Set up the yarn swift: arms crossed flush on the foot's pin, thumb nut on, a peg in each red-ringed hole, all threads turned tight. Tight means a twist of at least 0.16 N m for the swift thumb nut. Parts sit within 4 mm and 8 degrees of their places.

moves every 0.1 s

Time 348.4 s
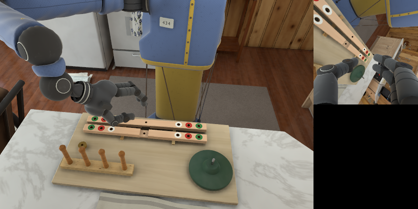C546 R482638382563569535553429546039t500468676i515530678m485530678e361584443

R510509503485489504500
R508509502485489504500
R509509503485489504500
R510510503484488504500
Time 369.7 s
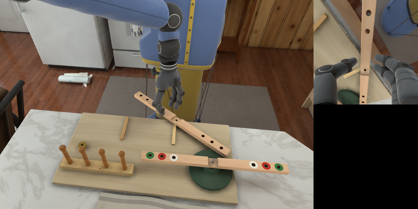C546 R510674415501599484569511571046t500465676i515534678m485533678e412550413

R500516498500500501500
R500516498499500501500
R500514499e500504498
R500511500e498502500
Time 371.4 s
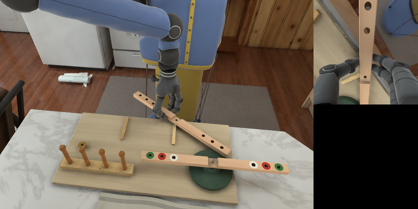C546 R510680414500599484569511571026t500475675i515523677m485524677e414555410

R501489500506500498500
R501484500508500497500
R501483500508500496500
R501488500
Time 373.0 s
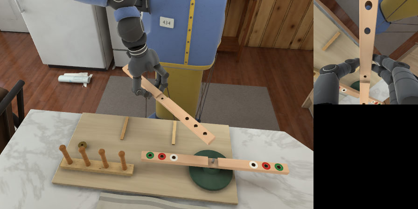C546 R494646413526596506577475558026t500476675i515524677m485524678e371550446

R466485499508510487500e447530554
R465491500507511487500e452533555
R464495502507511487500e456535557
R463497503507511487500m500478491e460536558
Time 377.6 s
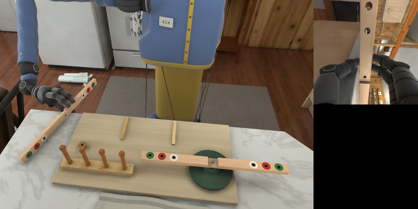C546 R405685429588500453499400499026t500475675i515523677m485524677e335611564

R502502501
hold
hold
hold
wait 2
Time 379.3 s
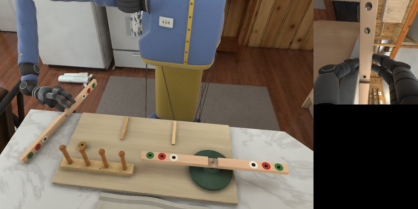C546 R405686429589500453499400499031t500472676i515525677m485526677e334610563

Rt500497500i500504500m500504500
Rt500489500i500511500m500511500
Rt500489501
Rt500493501i500507501
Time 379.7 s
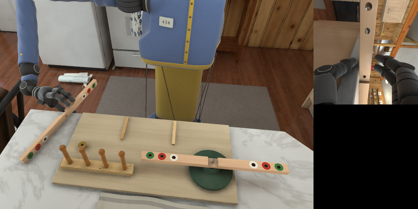C546 R405686429589500453499400499050t500462676i515535677m485535678e334610563

Ri500503501
R501500501500499501500
R501499501502499505500i500501500m500501501
R501498501504500510500
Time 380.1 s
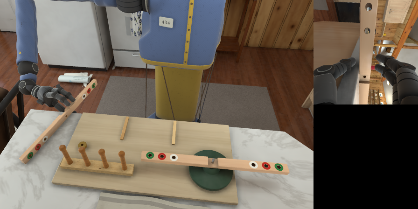C546 R405686429589505454504400497053t500461677i515537678m485537678e335609564

R501497501506500514500
R501498501507500517500
R501498500508500518500
R501497500508499518500
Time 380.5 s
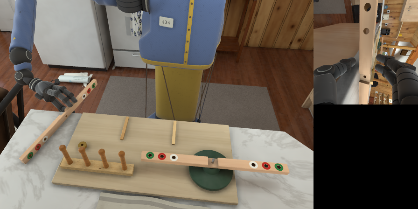C546 R405685429584530456527405487054t500461677i515538678m485538678e336606571

R501497500507499517500
R501497500507499517500
R502497500507500517500
R502497500508500518500
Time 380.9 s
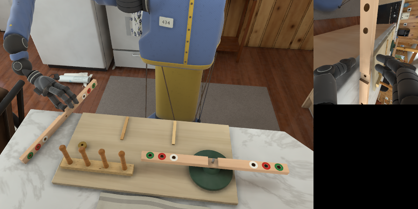C546 R405685429574554460549416478054t500461677i515538678m485538678e337605571

R503498501508499517500
R503497500507499517500
R503497499507500517500
R503498500508500517500
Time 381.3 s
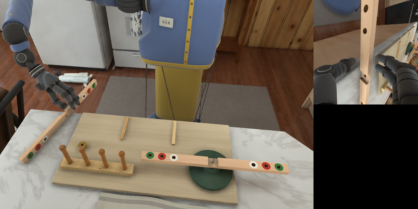C546 R405685429558574467568433470054t500461677i515538678m485538678e335604566

R503498500508499517500
R504498499508499518500t500504500i500496500m500495500
R504498499508500518500t500505500i500495500m500494500
R505498499508500517500t500505500i500495500m500494500
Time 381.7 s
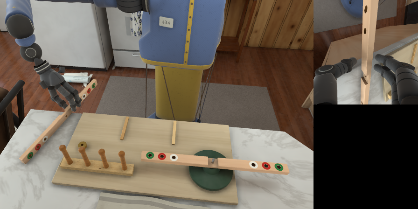C546 R404684429538590476582456464046t500465677i515534678m485533678e332605552

R505499500508500517500t500505500i500495500m500495500
R505499499507499516500t500503499i500498499m500497499
R504499499505499512500t500511497i500491498m500491498
R503500500504500508500t500503499i500498499m500497499e499495476
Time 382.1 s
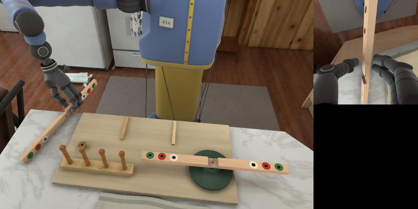C546 R405684429519597484589476462031t500473675i515528677m485526677e330605533

R503501501503500505500t500508498i500493499m500493498
R503499500502500504500t500496502i500502501m500503501
R504501500502500504500
R504501500502500505500i500503501e500490486
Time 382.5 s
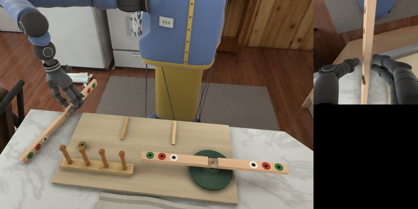C546 R406684429513598487591482462034t500471676i515528678m485527678e330604526

R503500500502500505500e501482487
R501499500502500505500e501481488
R502499501503500506500e501477484
R502498500503500506500e503475481
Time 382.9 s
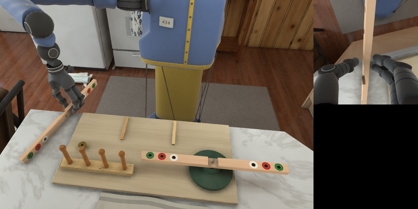C546 R406684429506599490592490461035t500470677i515528678m485528678e331596518

R502500500503500506500e504475481
R502499500503500506500e504475482
R502499501502500506500e506478482
R502500501501500504500
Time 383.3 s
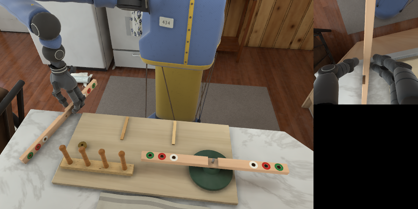C546 R406684429498600493592499461035t500470677i515528678m485528678e333586509

hold
hold
hold
R502501501t500501500e501495503
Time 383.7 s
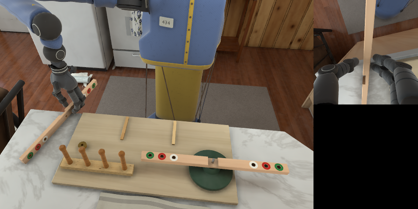C546 R405684429498600493592500461035t500470677i515528678m485528678e333585508

R502503501t500506498i500497499m500496499
Rt500503500i500497500m500497500
R501501501t500510500i500489500m500489500
Rt500510501i500490501m500489501
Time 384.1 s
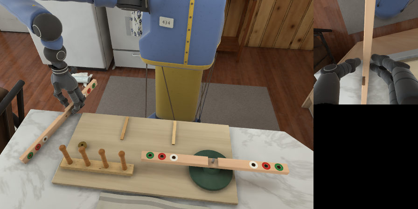C546 R406684429498600493592500461021t500478676i515522678m485521678e333584508

Rt500504500i500496500m500497500
Rt500510496i500493497m500492497
Rt500520490i500486494m500485493
Rt500525487i500482492m500480491
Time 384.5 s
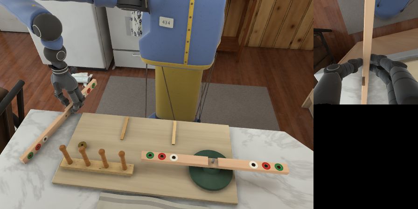C546 R406685429498600493592500461013t500483675i515518677m485518678e333584508

Ri500482492
R501498501t500524488i500480492m500479491
R501496501500500501500
R502492501498500502500
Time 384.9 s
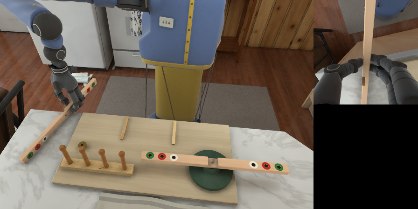C546 R406683429497600493592500461012t500483675i515517677m485518677e333584508

R502488501496499502500
R501486501495499497500
R500487502495499492500
R499491503494499487500
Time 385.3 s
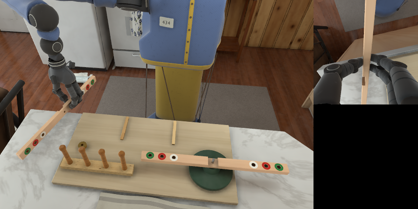C546 R406678429504599486592491463012t500484675i515517677m485518677e332587517

R498495503494499485500
R498498502493499483500
R499500501493499482500
R499501502493499482500
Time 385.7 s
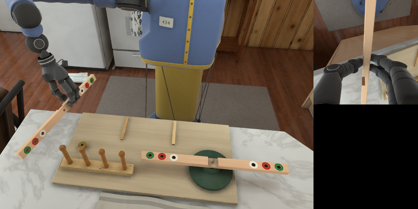C546 R406677430528593478587465466012t500483675i515517677m485518677e330601540

R498501502493498483500
R498501503492498483500
R499502503493499483500e510531543
R499502502493499483500
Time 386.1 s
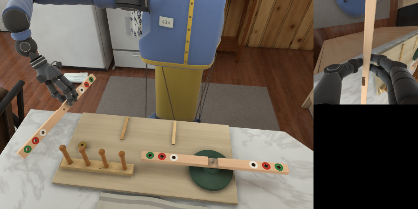C546 R405677430551581471576442472011t500483675i515518677m485518677e333613559

R499502501493499482500
R499503502493499482500
R499503502493499483500
R499503502493499483500e510517524
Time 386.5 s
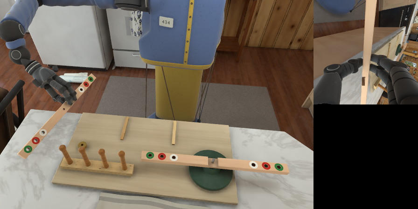C546 R405678430570562465559422480011t500483675i515518677m485518677e337621570

R499504502493499482500
R500506502493499482500
R500507502493499483500e503500510
R500508502494499483500e502494507
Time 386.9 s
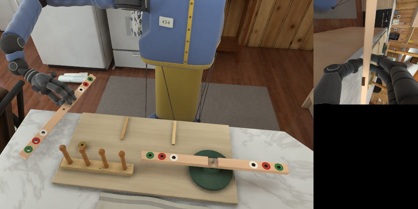C546 R405679430582542462540409487011t500483675i515518677m485518677e340624576

R500508501494499482500e501492503
R501508501493500482500e498493498
R501507501493500483500e496493493
R501507502494500483500e496494491
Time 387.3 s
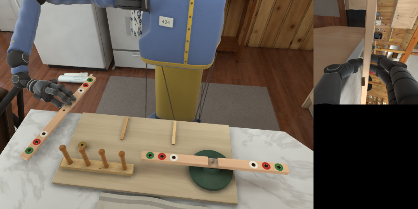C546 R405681430591513461512401497011t500483675i515518677m485517677e338620574

R501507502495500485500e495498486
R501504502496500491500e497499491
Re500501499
hold
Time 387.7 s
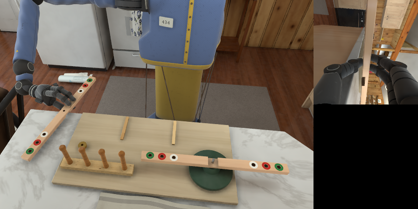C546 R405683431592501461501400501011t500483675i515518677m485517677e337619569

hold
R501505500499500497500e497497492
R501510500498500495500e495495484
R501512501498500496500t500523489m500479491e495494486
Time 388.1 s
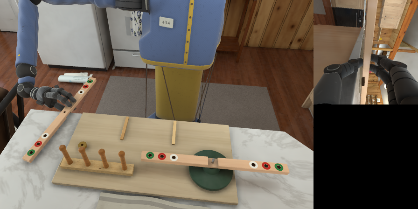C546 R405685431592496461497400502011t500483675i515518677m485517677e335618566

R501509501e497495490
R502508502e498496493
R502505501e498495494
R501503500
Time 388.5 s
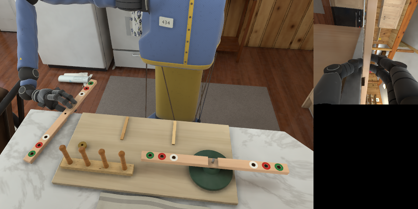C546 R405688431592495461496400503011t500483675i515518677m485517677e334615561

R501502500t500518492i500484494m500484494
Rt500506498i500495498m500494498
Rt500499500i500501500m500501500
Rt500498500i500502500m500502500
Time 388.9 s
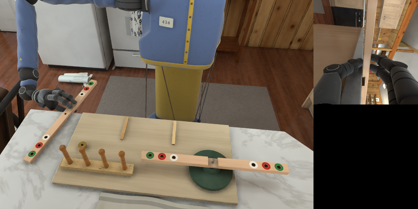C546 R405688431592495461496400503015t500482675i515520677m485519678e334615560

Rt500497500i500503500m500503500
Rt500496500i500503500m500503500
Rt500491500i500508500m500508500
Rt500492501i500506500
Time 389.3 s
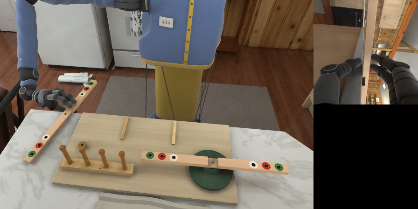C546 R405688431592495461496400503028t500475675i515525677m485525678e334615560

Rt500494501
Rt500497501i500502501
R501500500500500501500t500494501i500505501m500505501
R501499500502500506500t500490500i500510500m500510500
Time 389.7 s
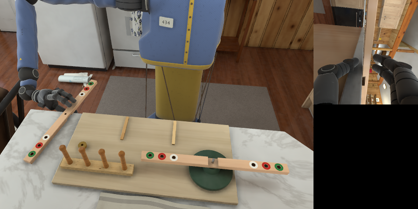C546 R405688431592496461497400503039t500468677i515530678m485530678e334615560

R501498501504501511500t500491500i500509500e505495521
R501497502505501515500
R501497502506500517500m500502500e505488519
R501497501506500519500
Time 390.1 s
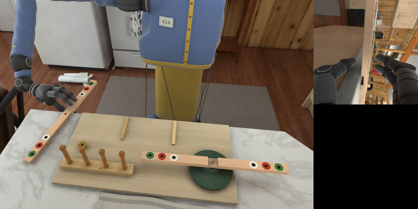C546 R405688431590519460518402495054t500461676i515537678m485538678e336612568

R501498500506500519500
R501497500506500519500
R502497501506501518500
R503496501506501518500
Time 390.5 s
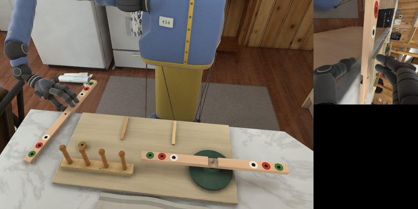C546 R404687431580545461543411487054t500461676i515537678m485538678e337609572

R503496500506500519500
R502497500506500519500
R503497500506500518500
R504497500506501518500
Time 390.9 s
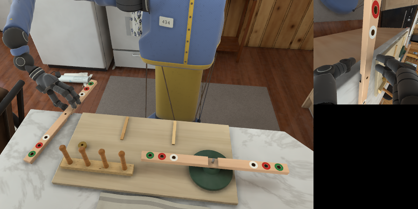C546 R405687431565568466565427479054t500461676i515537678m485538678e336608570

R504497500506501518500
R503497500506501518500
R504498499506500518500
R505498499507500518500
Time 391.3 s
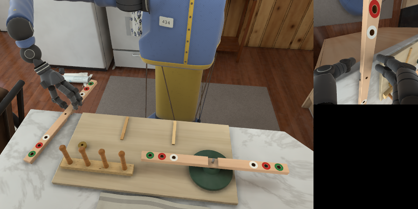C546 R405686431545585471581448473054t500461676i515537678m485538678e334607560

R505498499507501518500t500504500i500496500m500496500
R505498499506501519500i500497500m500497500
R505499500506501519500t500513497i500490498m500490498
R506499500506501518500t500504500i500497500m500497500
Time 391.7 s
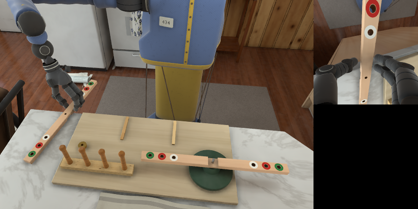C546 R405686431520596478591474468039t500469675i515531677m485531677e331605542

R506500499506501517500t500498501i500500501m500500501
R506500499505500513500i500503501m500503501
R505500500504500509500
R503500501503500507500t500499500
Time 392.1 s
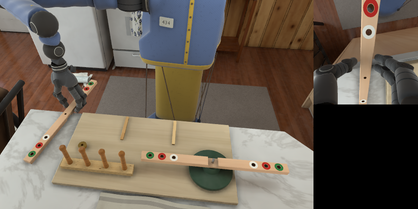C546 R406686431503599484594492467045t500465677i515533678m485533678e330602522

R503500500503500507500e503464476
R502500500503501507500e505458476
R501500501502501506500
hold
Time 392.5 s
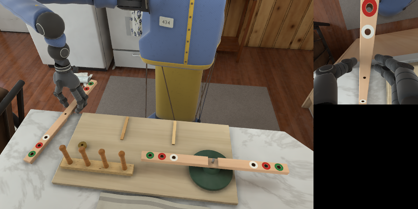C546 R406686431496599486594499467046t500465677i515533678m485534678e331592514

hold
hold
R501502502t500502500i500498500m500498500
R502503502t500504499i500497499m500497499e501498503
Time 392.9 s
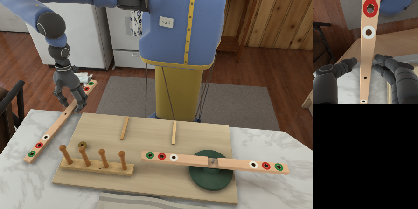C546 R406686431496599487594499466044t500466677i515533678m485533678e332590513

R502503502t500513497i500490498m500490498
Rt500523492i500483495m500482495
Rt500527490i500479494m500478494
Ri500481494
Rt500522491i500480494m500481495
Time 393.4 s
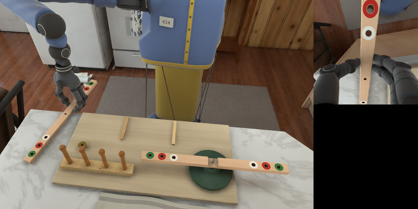C546 R406686431496599487594499466026t500477674i515525676m485525676e332590513

Rt500523491
hold
R501498500e502494502
R501493501e502490504
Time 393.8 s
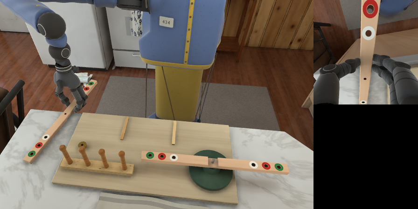C546 R406686431496599487594499466026t500477675i515525677m485525677e332589513

R501487501500500501500e501491505
R502480501e501491505
R502474500e502485506
R504469499e503476507
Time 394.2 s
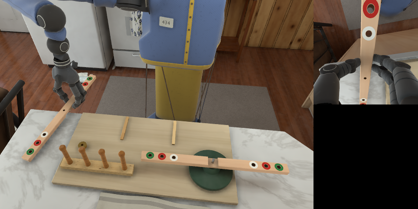C546 R406678431495599487594500466026t500477675i515525677m485525677e332583513

R507465498e505471504
R511463496e506469500
R518459492500499500500e509467492
R527457488500498500500m500480493e513460484
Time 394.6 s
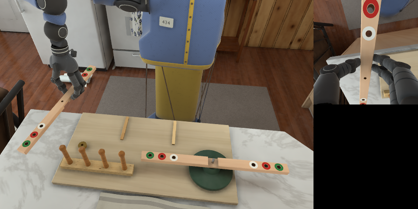C546 R410663429495599487594500467026t500477675i515525677m485525677e336570511

R535460485500498500500e520447479
R541465483500498500500e524446474
R545469481499498500500e527453469
R547475479499498500500e527461466
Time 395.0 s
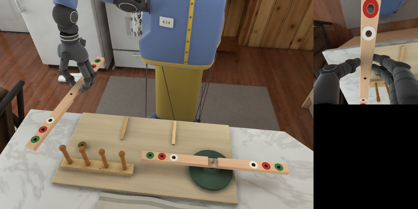C546 R426647422495599487595501470026t500477675i515525677m485525677e346547497

R549480478499498499500e529465464
R550484477499498499500e531468463
R552488478499497500500e533472460
R553492477499497499500e534477461
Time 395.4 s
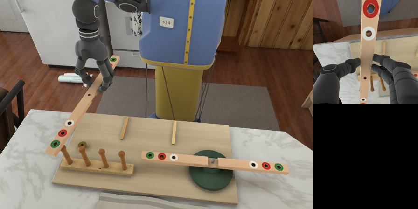C546 R446640413495599486596501472026t500477675i515525677m485525677e361532479

R553494477499497499500e534479463
R552496477499497499500e536482463
R552497477498497499500e537485464
R552499477498497499500e537488465
